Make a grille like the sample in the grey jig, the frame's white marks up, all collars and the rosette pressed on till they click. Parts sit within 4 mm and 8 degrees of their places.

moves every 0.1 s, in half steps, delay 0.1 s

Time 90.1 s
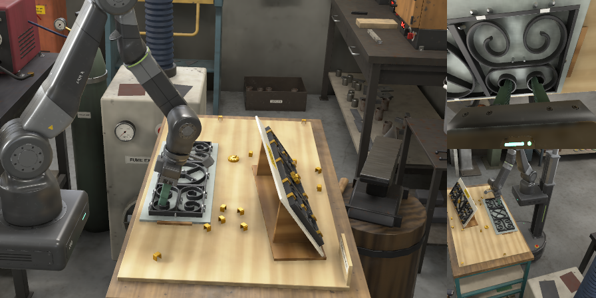C526 R464708594475597501496500400038e438568593

R503466496500504498478
R525464486499514492500
R549472474499526486500
R565484469497532483500
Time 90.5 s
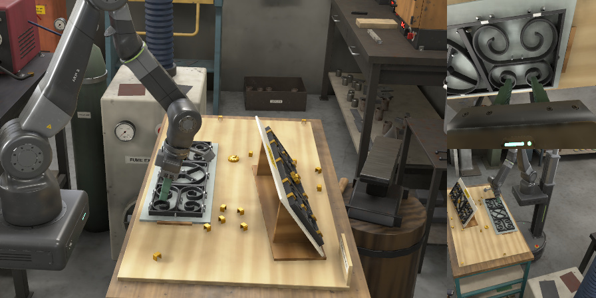C526 R468702592479598503488500401018e433564589

R569494466495532481500
R569498466495532481500
R569498466493532480500
R568500464491532482500
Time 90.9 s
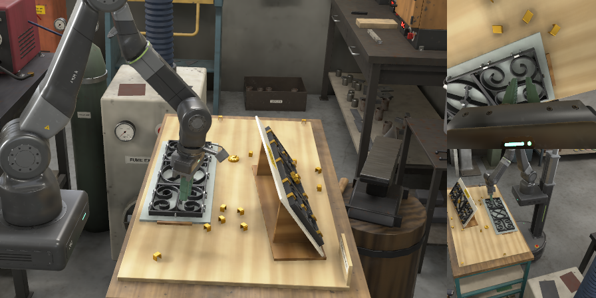C526 R483701585493600503464501407016e436565585

R568500464491532482500
R568500464491532484500
R568498462489532484500
R566498461489532484500
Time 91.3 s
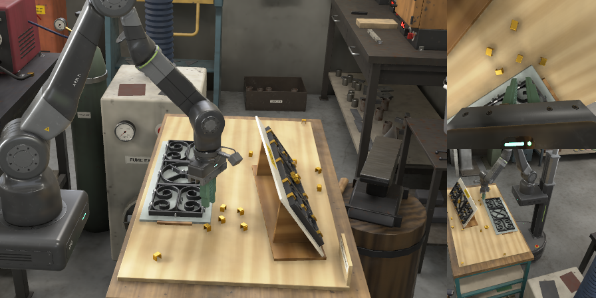C526 R499701577505600496442500419016e442568583

R566500461487532483500
R564504461486532485500
R559508466486530487500
R541514477490522490500
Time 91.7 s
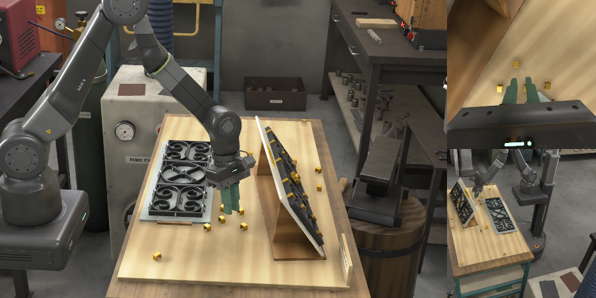C526 R514702568514598484424500435016e449573582

R519518487493514495500
R505512493
hold
R498500500
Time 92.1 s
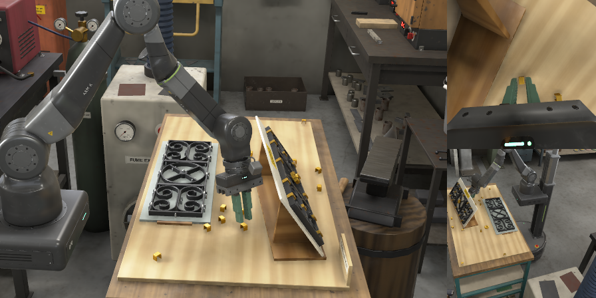C526 R518705566515597479418500442016e452576583

hold
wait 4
R496498501
hold
R498498500
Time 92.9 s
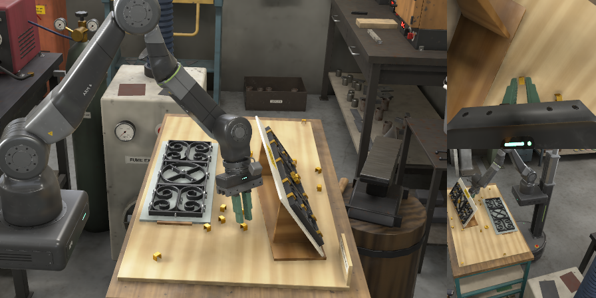C526 R518705566515597479418500442016e452576583

hold
hold
R498506500
R500514500
R500516500
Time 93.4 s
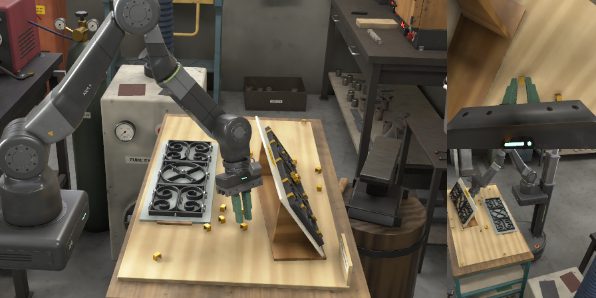C526 R518706566515597479418500442016e453577583

R498512500
hold
R498500500
R500498500500500500484
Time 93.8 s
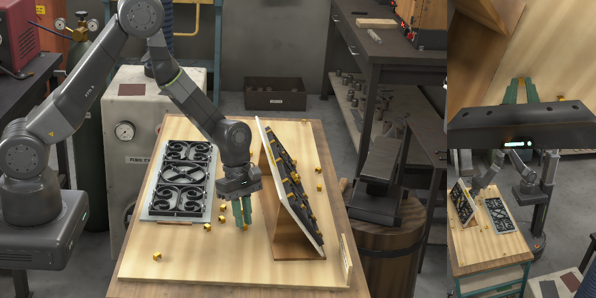C526 R518708566515597479418500442016e454578583

hold
hold
hold
hold
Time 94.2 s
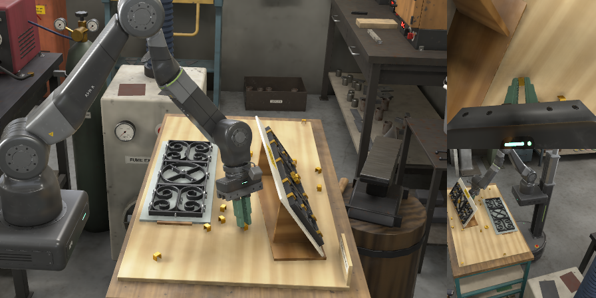C526 R518708566515597479418500442011e455578583

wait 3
R498482500
R496464501500498498500
R489458506500486498500
R480460511500474500500
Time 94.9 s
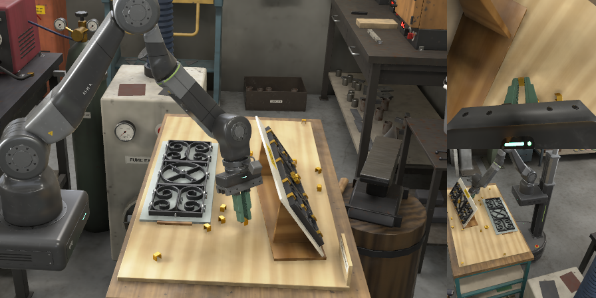C526 R517702567517596479421501439011e450574583

R470472519500468500500
R461484525500464500500
R456492527500462500500
R455496526500462500500
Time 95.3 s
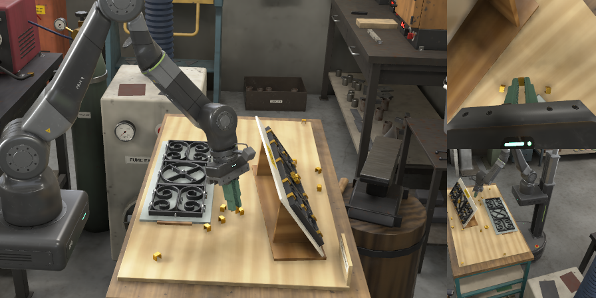C526 R508698572522596485443500418011e442568584

R454498528500462500500
R456498529500462500500
R456498527500464500500
R454500528500464500500
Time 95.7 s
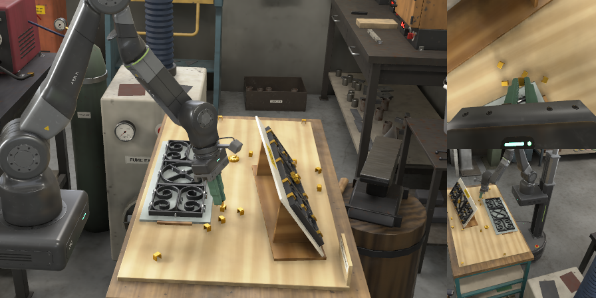C526 R500698578525596491466500406011e435565585

R454502528502462500500
R456506527502464500500
R468512519500472500500
R480514511500480500500
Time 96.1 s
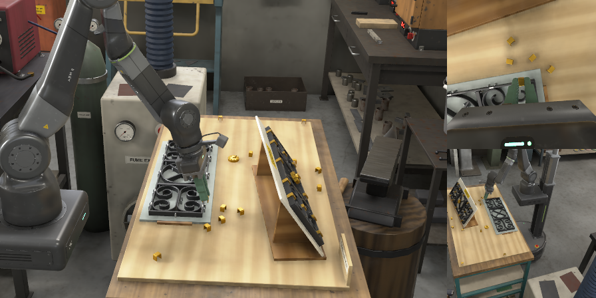C526 R491700584527596498493500400011e431563586

R489510506
R496504501500496500500
hold
hold
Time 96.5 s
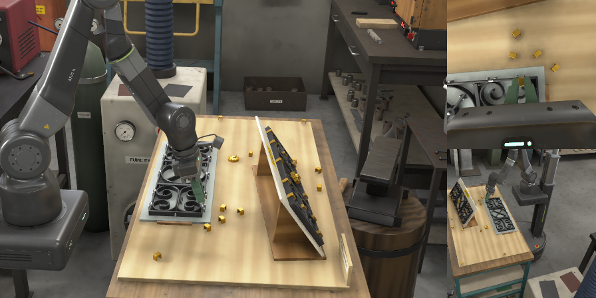C526 R490701584527596499496500400011e432563587

R500500500
hold
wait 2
R496506499500500502500
R496512499
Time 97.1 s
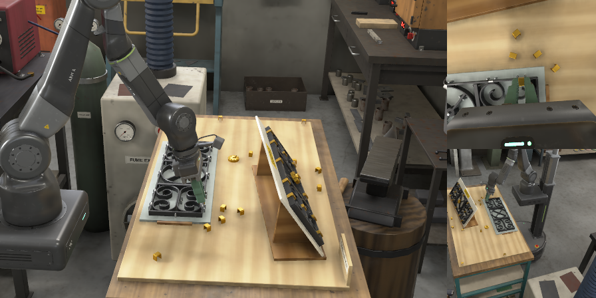C526 R490702584526597499496500400011e433564587

R498514500
R498512500
R498510500
R498510500
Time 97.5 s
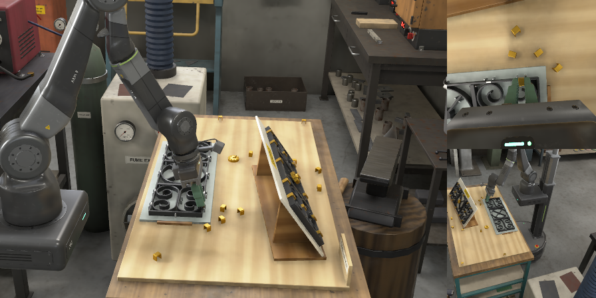C526 R490705585526597499496500400011e435565588

hold
R498504500
hold
hold
R498504500500500502510
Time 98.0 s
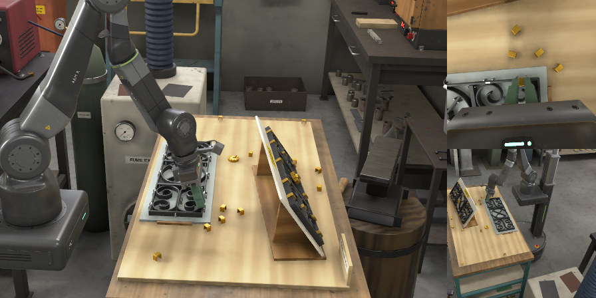C526 R490705585526596499496500400011e436566588

R498504500500502502506
hold
R498504500500500500500
hold
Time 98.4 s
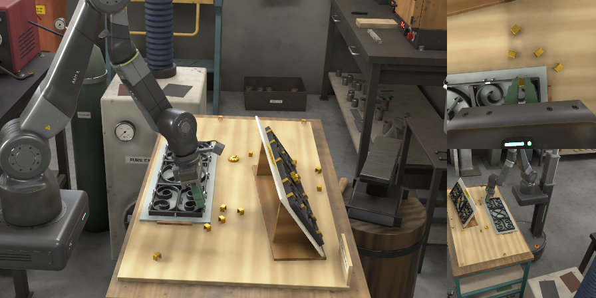C526 R490705584526597499496500400018e436566588

hold
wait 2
R500496500
R500488498500500502500
R500488498500500512500
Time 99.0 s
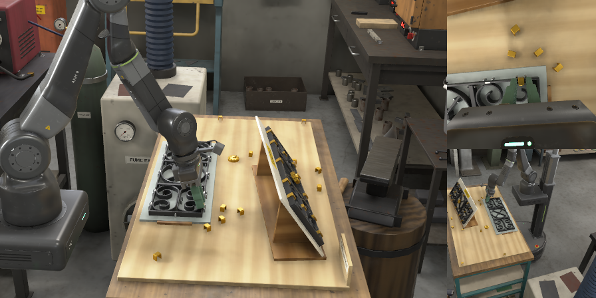C526 R490705584525597499496500400017e435565588

R498494498501500527500
R498498502502500533500
R499496504502500531500
R500496512502500521500
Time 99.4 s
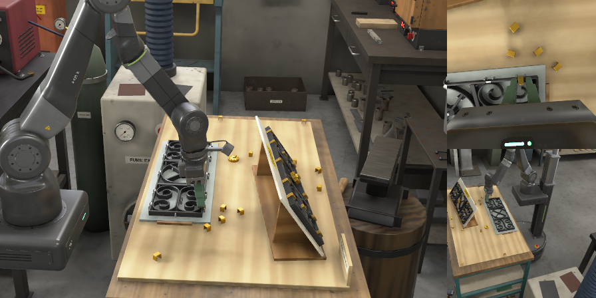C526 R490703585507600499496500400017e438567587

R498500522
R497508516
R497514504
R498520500
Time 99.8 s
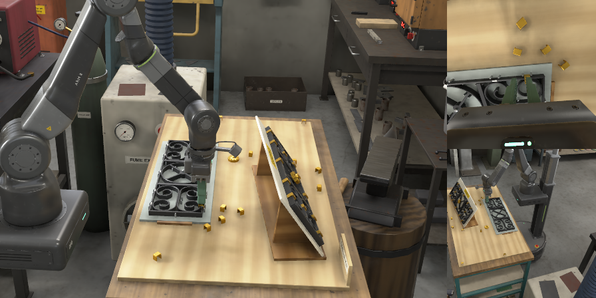C526 R491705588500600500496500400017e440568588

R498526500
R498526498
hold
hold
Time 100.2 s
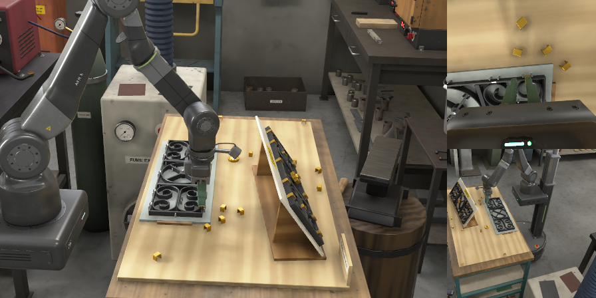C526 R491705588501600499496499400017e441568589

R498512500
R500500500502502500500
R510486500502510500500
R523472498502520498507
R535476498502526498500
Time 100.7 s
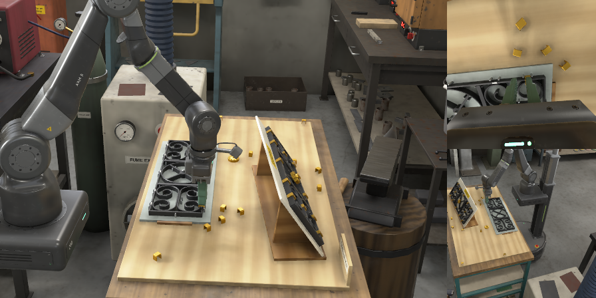C526 R493702588501600500488500401017e439568588

R543490498500530500500
R547504498500532500500
R543510500500530500500
R527514499500522500500
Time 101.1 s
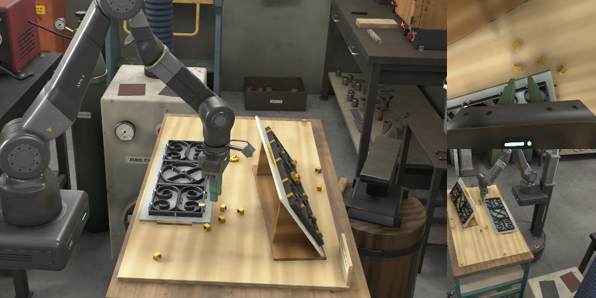C526 R503702588500600500465500406024e445571588

R510516500500514500500
R502510500500506498500
R498504500
hold
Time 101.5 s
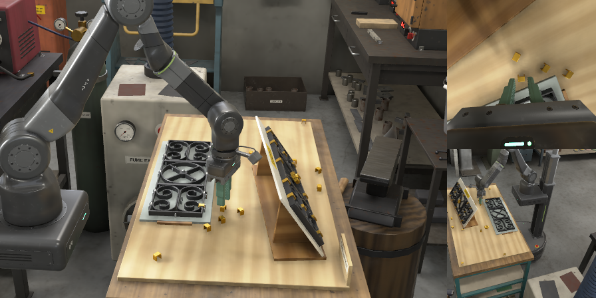C526 R505705588501600500459500409024e447573588

hold
hold
R500508500
R500516500500500502500
R500518500
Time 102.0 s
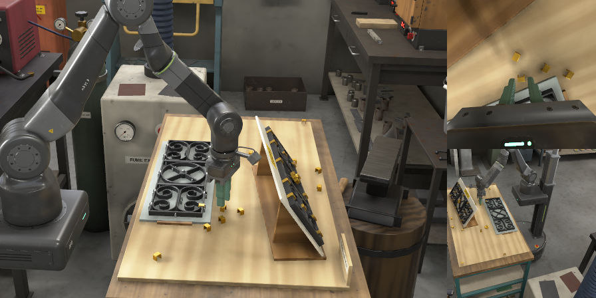C526 R505706588500600500460500409024e449574589

R498512498
R496506497
hold
hold
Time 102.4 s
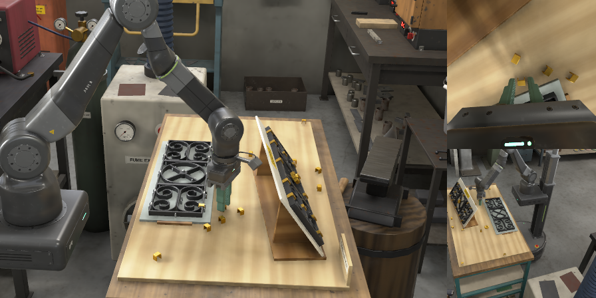C526 R505709588500600500460500409024e450575589

R498498500500500500482
hold
hold
hold
hold
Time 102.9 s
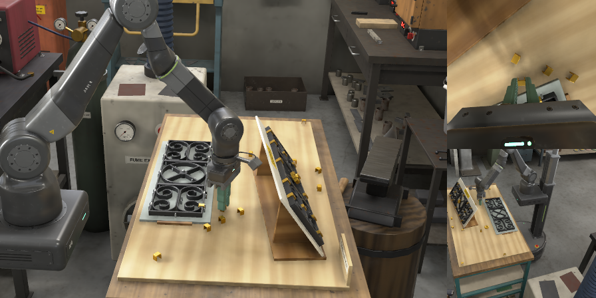C526 R505709588500600500460500409015e450575589

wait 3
R498482500
R496466499500502500500
R487458504500514498500
R474458507500526500500
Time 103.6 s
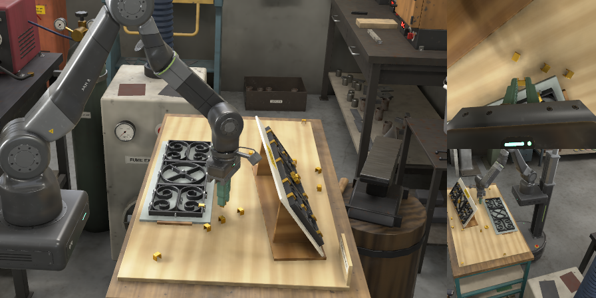C526 R503702588500600500453500412015e446572588

R459470513500532500500
R448486515500536500500
R446494517500538500500
R446496517500538500500
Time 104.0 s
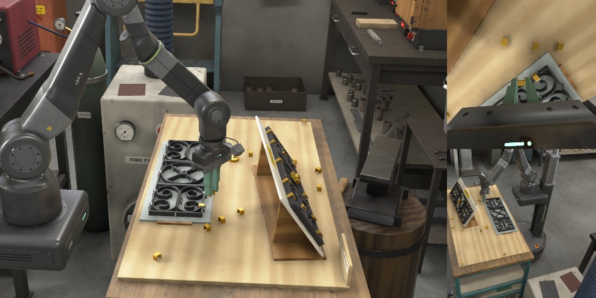C526 R494699591500600500433500426015e437566589

R444498516500536500500
R444498516500536500500
R444498516500538500500
R444498516502538500500
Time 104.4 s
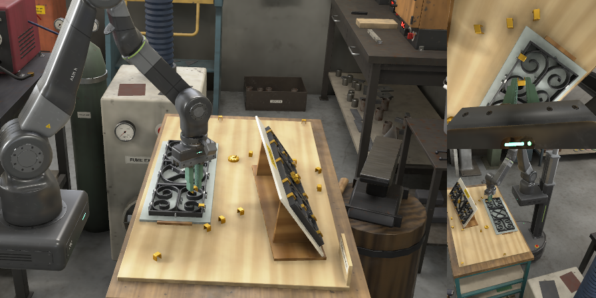C526 R482698595501600499415500448015e430563591

R444500516502536500500
R444500516500536500500
R446500519500538500500
R446500517500538502500
